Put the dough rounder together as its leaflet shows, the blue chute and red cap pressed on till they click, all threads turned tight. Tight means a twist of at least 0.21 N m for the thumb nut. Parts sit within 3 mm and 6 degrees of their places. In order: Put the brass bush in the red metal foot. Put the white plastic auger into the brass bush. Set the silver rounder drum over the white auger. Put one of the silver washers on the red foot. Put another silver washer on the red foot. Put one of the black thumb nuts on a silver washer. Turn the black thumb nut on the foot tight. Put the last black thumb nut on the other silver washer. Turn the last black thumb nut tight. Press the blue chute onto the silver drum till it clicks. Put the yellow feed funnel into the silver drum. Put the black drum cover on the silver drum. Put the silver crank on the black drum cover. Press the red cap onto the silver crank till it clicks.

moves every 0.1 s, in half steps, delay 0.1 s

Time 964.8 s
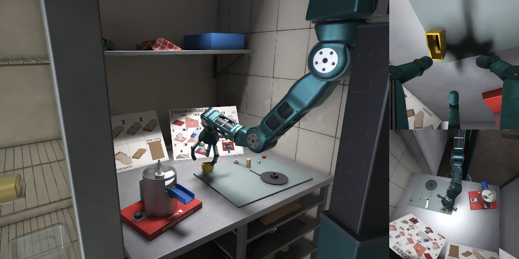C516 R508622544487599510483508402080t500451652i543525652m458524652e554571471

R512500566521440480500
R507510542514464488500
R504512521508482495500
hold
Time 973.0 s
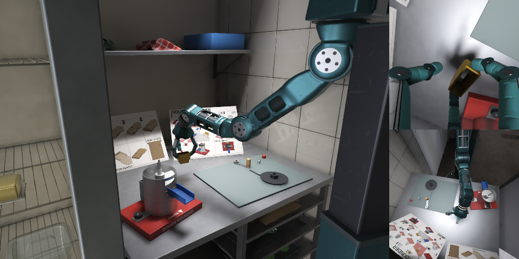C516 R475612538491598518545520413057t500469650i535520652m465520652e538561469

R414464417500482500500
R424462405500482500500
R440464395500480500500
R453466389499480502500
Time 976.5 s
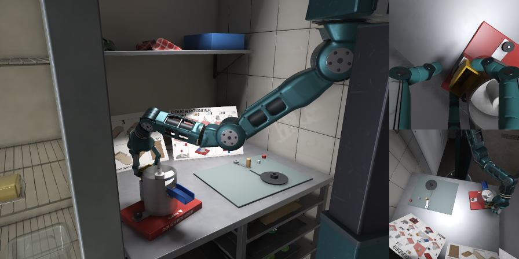C516 R445607484496598521574517435057t500469650i535520652m465520652e524560444

R500504500
R498502499
R498500496
R498500496
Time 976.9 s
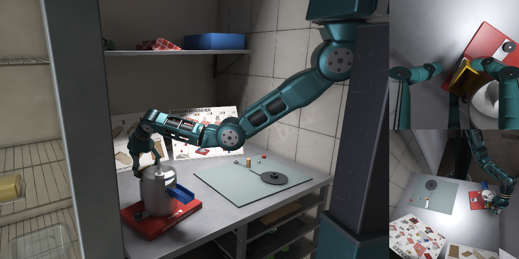C516 R445608484495598521574517435057t500469650i535520652m465520652e524560444

R499500497496500502500
R502502501494500506500
R502506504490500508500
R504508505489500510500
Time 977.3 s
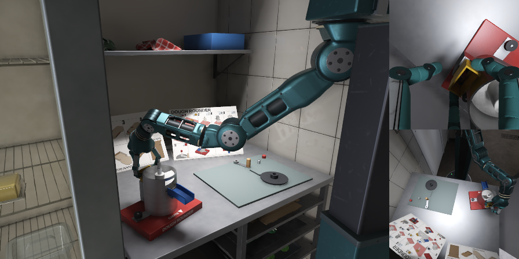C516 R445608484492598517574517435057t500469650i535520652m466520652e526561445

R506510506489500510500
R503510507493500508500
R502510504495500504500
R502510504
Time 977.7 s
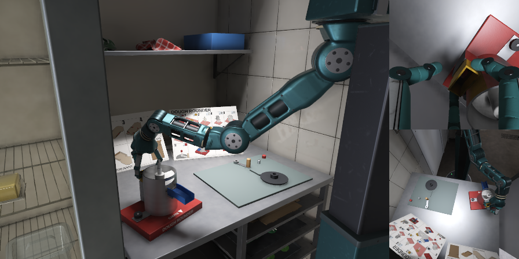C516 R446610485487598511573517434057t500469650i535520652m466520652e528564446

R502510501
R500506500
hold
hold
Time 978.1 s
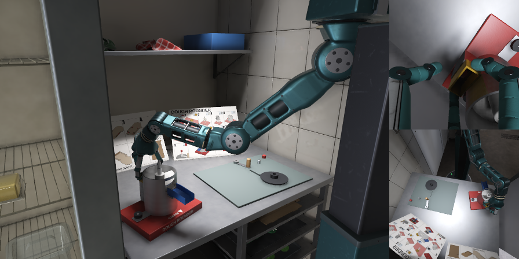C516 R446612485487598511573517434057t500469650i535520652m466520652e529564446

hold
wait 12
Rt500497501i491495498m509495498
Rt500489502i500500499m500500499
R500498500t500483502i507504500m493504500
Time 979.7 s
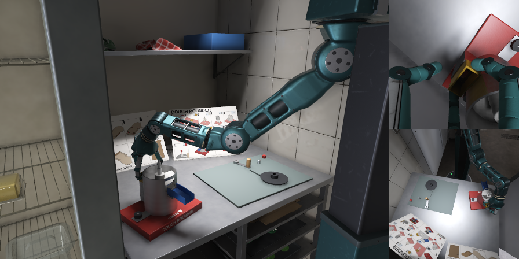C516 R446612485487598511573517434061t500465651i536521652m465520652e529564446

R500488500t500485501i508505500m491505500
R500476500i508504501m492505501
R500480500i504502500m496502500
hold
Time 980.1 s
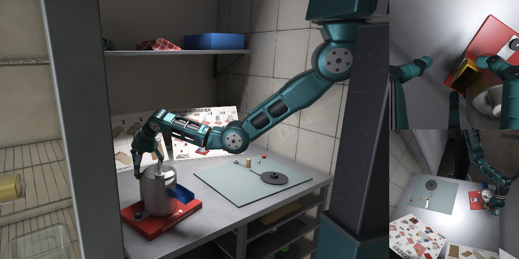C516 R446608485487598511573517434084t500450652i544525653m456525652e528563446

hold
Ri499500500
R502496501t500503500i497499500m502499500
R502474501t500508500i493496500m507496500
R510450503499504502500t500512500i490494500m510494500
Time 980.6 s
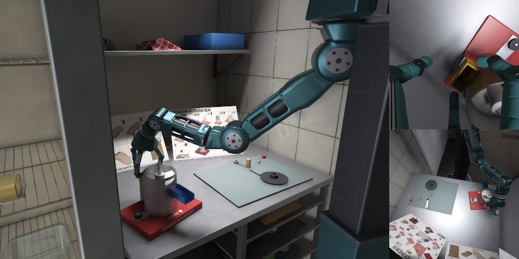C516 R446606485487599511573517434078t500454652i541524652m459524652e528563446

R537434513497512501500t500510500i490494500m510494500
R569438521496518500500t500503500i496498500m504498500
R598458531494524499500t500501500
R620482538492528498500t500501500i499499500m501499500
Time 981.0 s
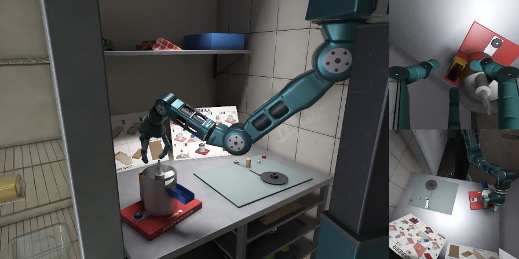C516 R459594489487599510564516425061t500462652i534519652m466519652e533568448

R629502541492530498500t500506499i493496499m507496499
R633514543494532499500t500502500i498499500m501499500
R633520543495532497500t500503500i497498500m503498500
R631522542493532496500t500498501i501501501m499501501
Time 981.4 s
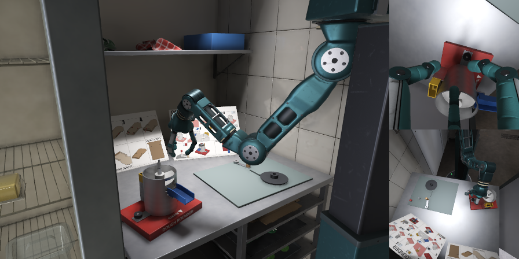C516 R487596498489599508545512412053t500465652i530517652m470518652e548577450

R631522542493532496500
R633520543495532497500
R633520543495532497500
R631520542495532497500
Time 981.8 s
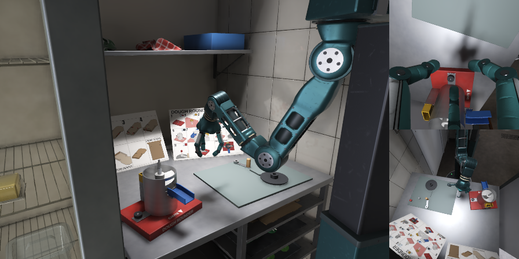C516 R515600507492600506523507403055t500464653i531518653m469518653e562583451

R631520542495532497500
R629520541495532497500
R629520541496532495500
R629520541496530495500
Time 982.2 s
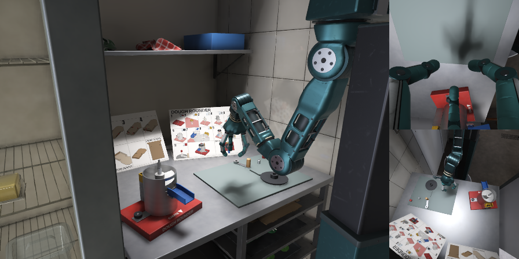C516 R543604516495600503500503400055t500464653i531518653m469518653e573586451

R631520542498530496500
R629524541498532496500
R627532542498532496500
R622542539498530496500
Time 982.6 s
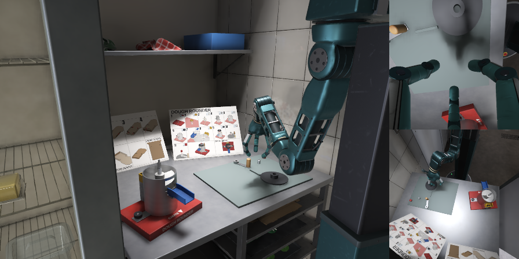C516 R571610525497600501477500403055t500464653i531518653m469518653e582586452

R605562536499526495500
R583578529499522495500
R549574516499514497500
R517556506501508498500
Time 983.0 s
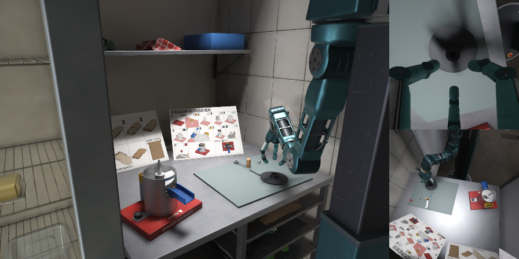C516 R589624531499600500461499408055t500464653i531518653m469518653e586587452

R502532501
hold
hold
hold
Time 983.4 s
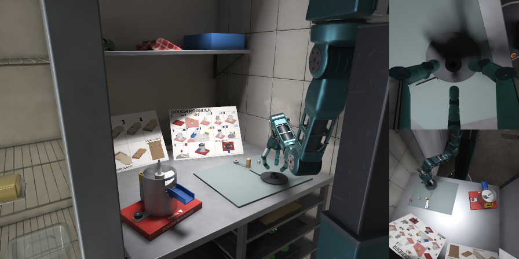C516 R589628531499600500460500408055t500464653i531518653m469518653e586587451

hold
hold
R499500502
hold
hold
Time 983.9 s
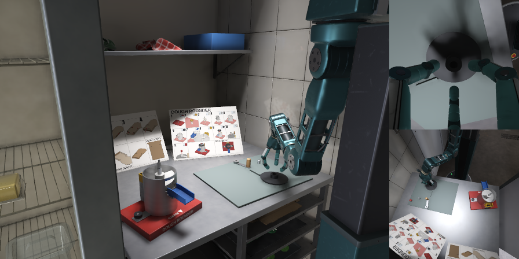C516 R589628531499600500460500408055t500464653i531518653m469518653e586587451

hold
R500522500t500506500i495497500m505497500
R500542500498500499500
R498548499t500506500i495497500m505497500
R499542502t500506500i495497500m505497500
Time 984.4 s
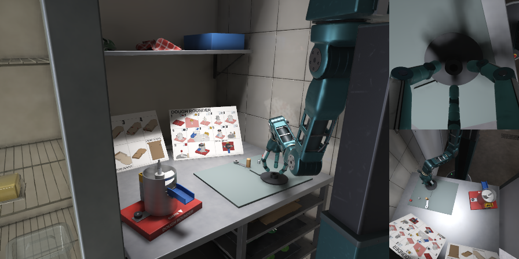C516 R589634531500600499460499408045t500469653i527515653m473516653e586587450

R500530500t500506500i495497500m505497500
R501514498t500506500i495497500m505497500
R500504500t500506500i495497500m505497500
R500502500t500501500i494497500m505497500
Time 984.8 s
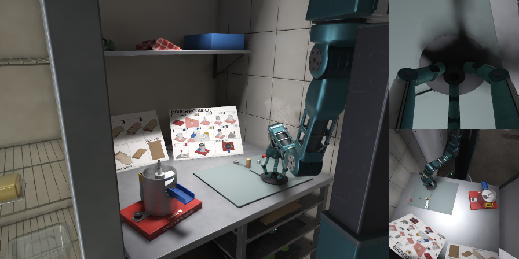C516 R589639531500600499460499408033t500476653i522512653m479512653e586587450

Rt500503498i496498498m503498498
Rt500507497i491495496m508495496
Rt500512495i487492493m513492493
Rt500512495i485492493m514492493
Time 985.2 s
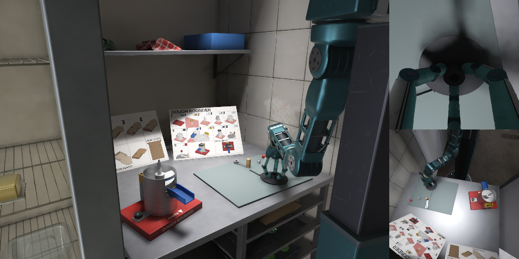C516 R589639531500600499460499408029t500478652i520511653m480512652e586587450

Ri486492493m514492493
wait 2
R495476497500498500500
R485450493500494500500
R458434481500486500500
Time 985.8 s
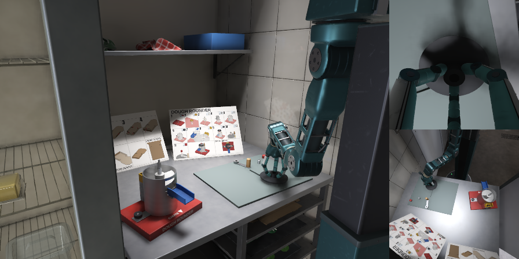C516 R588634530500600500462500408029t500478652i520511653m480512652e586587449

R429428464500478500500
R405430452500474500500
R396436448500472500500
R394442447499470502500
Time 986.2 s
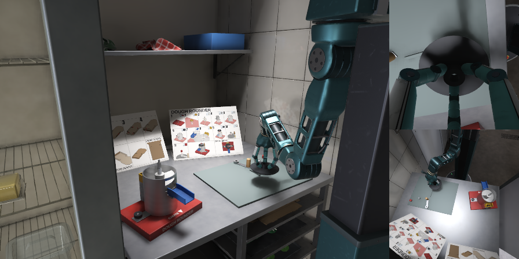C516 R570620521500600501479501402029t500478652i520511653m480512652e582588446

R392444446499468502500
R390446447497468501500
R390446447497468501500
R390444447499470502500
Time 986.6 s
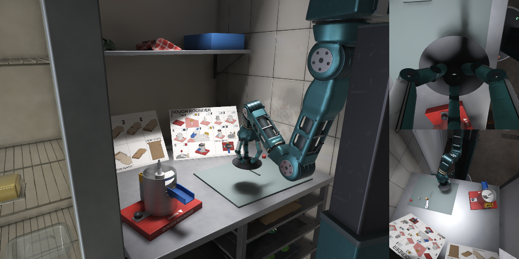C516 R547608510500600500502500400029t500478652i520511653m480512652e576587446

R389444444499470502500
R389444444499468502500
R390444447500468500500
R390444447500470500500
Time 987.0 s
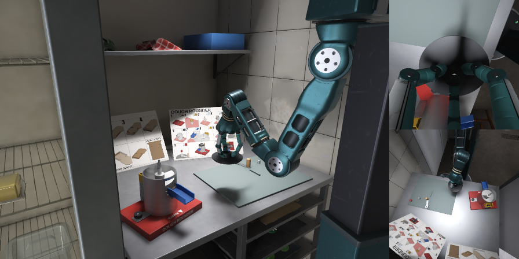C516 R523596498500600501525500403029t500478652i520511653m480512652e563584449

R390444447499470502500
R390444447499468502500
R391444445499468502500
R392444446499470502500
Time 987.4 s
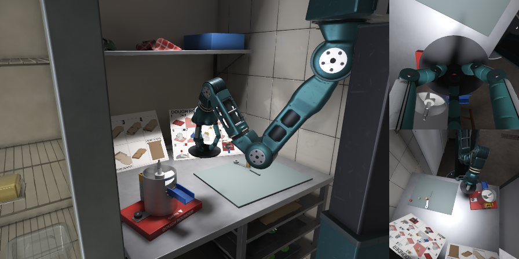C516 R500584486500600500547500412029t500478652i520511653m480512652e546576450

R392446446499470502500
R391452445500470500500
R391464445500468500500
R398496448499470502500
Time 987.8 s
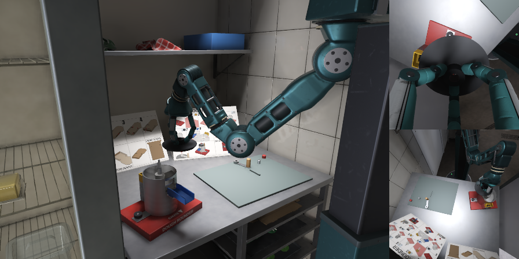C516 R476574474501600500566500425029t500478652i520511653m480512652e530565447

R412528456499474502500
R448548473501484503500
R480550490
R500534500499498502500
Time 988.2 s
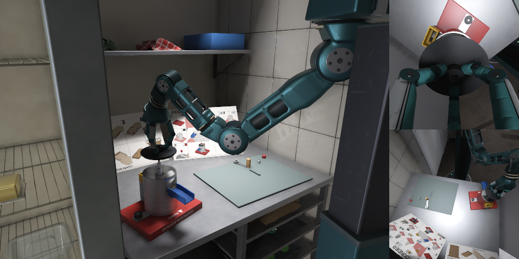C516 R463582468501600501575500434029t500478652i520511653m480512652e528564443

hold
hold
hold
R499504502499500502500
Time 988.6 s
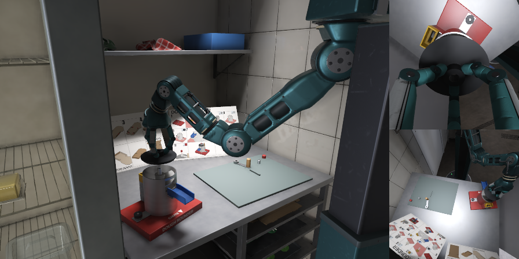C516 R464584468500600500575500434029t500478652i520511653m480512652e528565443

R501510503
R502520504
R502526501
R500528500
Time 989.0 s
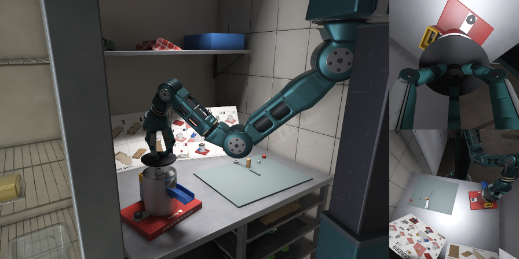C516 R464588468500600499575500434029t500478652i520511653m480512652e530566443

R498528499
R500524500
R500516500t500510496i485493493m514491493
R502512501
